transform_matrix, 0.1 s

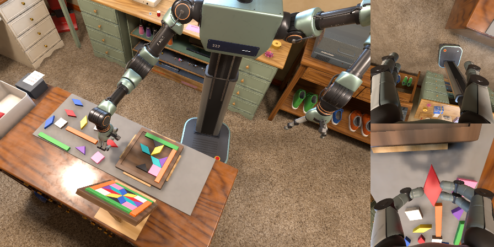R 516 -513 962, 0 0 -100, 97 -26 0, 28, tips 0 -24 130, 12 21 131, -12 22 131. L 411 360 1227, 0 0 -100, 0 -100 0, 126, tips 0 75 145, 12 -74 147, -12 -74 147. Base. Camera 1034 -94 2084, -54 -5 -84, -18 98 6
right matrix: 0.258 0.966 -0.002 0.516 0.966 -0.258 -0.004 -0.513 -0.004 -0.001 -1.000 0.962; gripper: 0.028; thumb: 0.000 -0.024 0.130; index: 0.012 0.021 0.131; middle: -0.012 0.022 0.131
left matrix: 1.000 0.000 -0.002 0.411 0.000 -1.000 0.001 0.360 -0.002 -0.001 -1.000 1.227; gripper: 0.126; thumb: 0.000 0.075 0.145; index: 0.012 -0.074 0.147; middle: -0.012 -0.074 0.147
base: 0.000 0.000 0.000

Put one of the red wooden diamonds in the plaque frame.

right matrix: 0.167 0.986 -0.002 0.518 0.986 -0.167 -0.002 -0.452 -0.002 -0.002 -1.000 0.966; gripper: 0.013; thumb: 0.000 -0.021 0.129; index: 0.012 0.020 0.130; middle: -0.012 0.019 0.130
left matrix: 1.000 0.000 -0.001 0.411 0.000 -1.000 0.000 0.361 -0.001 0.000 -1.000 1.226
base: 0.000 0.000 -0.001
